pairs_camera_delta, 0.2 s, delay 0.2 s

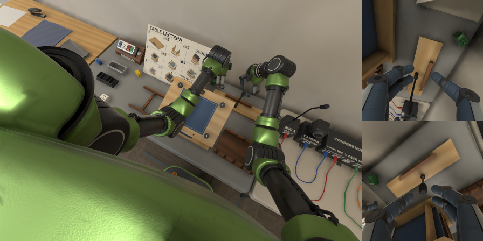R 336 -160 805, 0 41 91, 50 79 -35, 33, tips 0 -25 145, 12 24 147, -12 25 146. L 230 -211 864, 19 52 83, 36 -83 43, 32, tips 0 25 145, 12 -24 147, -12 -24 146. Base. Camera 1602, 0 -41 -91

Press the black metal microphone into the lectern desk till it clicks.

R: position x=+1 y=+11 z=+27 grip=+1 thumb thumb_x=+0 thumb_y=+0 thumb_z=+0 index index_x=+0 index_y=+0 index_z=+0 middle middle_x=+0 middle_y=+0 middle_z=+0 | L: position x=+0 y=+0 z=+0 rotation rx=-0.1 ry=+0.0 rz=+0.0 grip=-1 thumb thumb_x=+0 thumb_y=+0 thumb_z=+0 index index_x=+0 index_y=+0 index_z=+0 middle middle_x=+0 middle_y=+0 middle_z=+0 | base forward=+0 left=+0 turn_left=+0.0
